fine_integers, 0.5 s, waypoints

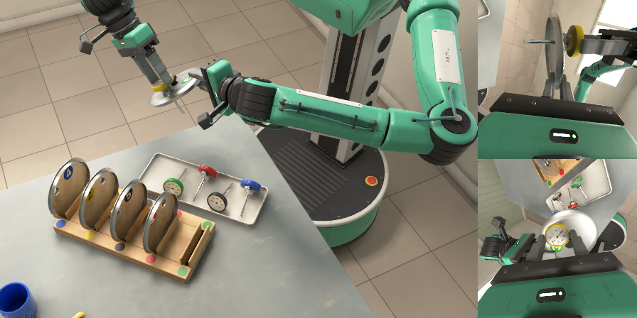R 659 -15 312, -15 55 -82, -1 -83 -56, 51. L 589 25 299, -4 -94 -35, 3 -35 94, 11. Camera 1144 724 1095, -45 -45 -77, -72 70 1
65863,-1525,31236,-25445,-478,1975,5134,58942,2514,29873,19287,54,-602,1114

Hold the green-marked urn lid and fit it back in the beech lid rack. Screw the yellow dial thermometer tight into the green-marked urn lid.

65812,-1523,31232,-24534,8600,4582,4933,58934,2504,29940,19252,32,-569,0
